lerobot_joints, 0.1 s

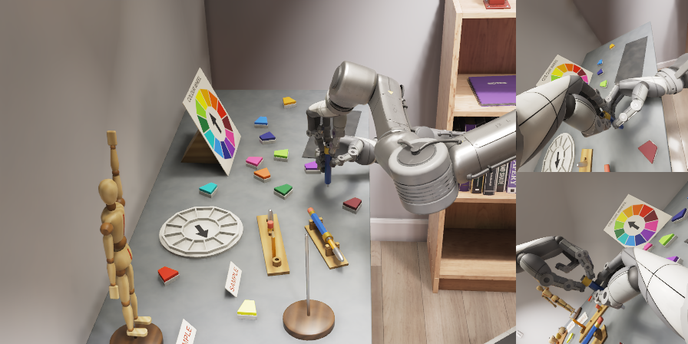R joints 7 4 -24 100 48 -11 48, 639 18 102, 32 95 7, 94 -32 9, 8, tips 16 37 134, 25 61 136, 7 61 135, -11 59 131. L joints 61 42 -66 111 51 -61 34, 638 24 143, 2 3 -100, -66 75 1, 11, tips 16 -37 134, 26 -64 136, 7 -64 135, -11 -43 69. Torso joints 761. Base. Camera 399 1544 1025, 22 -82 -52, -97 -23 -5
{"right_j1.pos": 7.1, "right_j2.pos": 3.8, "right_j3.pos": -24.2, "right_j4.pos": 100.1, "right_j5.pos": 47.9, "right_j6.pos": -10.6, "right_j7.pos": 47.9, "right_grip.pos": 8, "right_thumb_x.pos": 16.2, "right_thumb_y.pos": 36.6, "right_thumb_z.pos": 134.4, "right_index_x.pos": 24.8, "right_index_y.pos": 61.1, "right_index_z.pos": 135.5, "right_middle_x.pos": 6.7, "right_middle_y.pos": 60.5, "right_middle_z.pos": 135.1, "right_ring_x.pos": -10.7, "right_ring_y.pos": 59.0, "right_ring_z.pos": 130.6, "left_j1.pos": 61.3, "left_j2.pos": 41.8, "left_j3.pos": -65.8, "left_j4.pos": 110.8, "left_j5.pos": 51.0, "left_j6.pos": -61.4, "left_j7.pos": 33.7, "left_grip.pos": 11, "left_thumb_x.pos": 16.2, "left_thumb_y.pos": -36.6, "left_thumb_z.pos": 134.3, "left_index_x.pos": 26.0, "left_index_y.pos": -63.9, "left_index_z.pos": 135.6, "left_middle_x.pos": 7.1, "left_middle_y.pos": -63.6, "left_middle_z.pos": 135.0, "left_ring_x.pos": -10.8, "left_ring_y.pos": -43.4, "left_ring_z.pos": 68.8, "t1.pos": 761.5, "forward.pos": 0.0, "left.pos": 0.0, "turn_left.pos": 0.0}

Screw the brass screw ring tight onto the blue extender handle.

{"right_j1.pos": 7.1, "right_j2.pos": 3.8, "right_j3.pos": -24.1, "right_j4.pos": 100.1, "right_j5.pos": 47.8, "right_j6.pos": -10.8, "right_j7.pos": 47.9, "right_grip.pos": 0, "right_thumb_x.pos": 15.2, "right_thumb_y.pos": 62.4, "right_thumb_z.pos": 124.4, "right_index_x.pos": 22.5, "right_index_y.pos": 47.0, "right_index_z.pos": 130.1, "right_middle_x.pos": 6.4, "right_middle_y.pos": 56.1, "right_middle_z.pos": 133.2, "right_ring_x.pos": -10.7, "right_ring_y.pos": 55.8, "right_ring_z.pos": 129.4, "left_j1.pos": 66.6, "left_j2.pos": 43.5, "left_j3.pos": -67.2, "left_j4.pos": 104.0, "left_j5.pos": 77.8, "left_j6.pos": -53.2, "left_j7.pos": -3.4, "left_grip.pos": 0, "left_thumb_x.pos": 17.0, "left_thumb_y.pos": -47.9, "left_thumb_z.pos": 130.9, "left_index_x.pos": 24.7, "left_index_y.pos": -57.7, "left_index_z.pos": 133.7, "left_middle_x.pos": 6.9, "left_middle_y.pos": -59.6, "left_middle_z.pos": 133.5, "left_ring_x.pos": -10.8, "left_ring_y.pos": -43.4, "left_ring_z.pos": 65.8, "t1.pos": 761.4, "forward.pos": 0.0, "left.pos": 0.0, "turn_left.pos": 0.0}
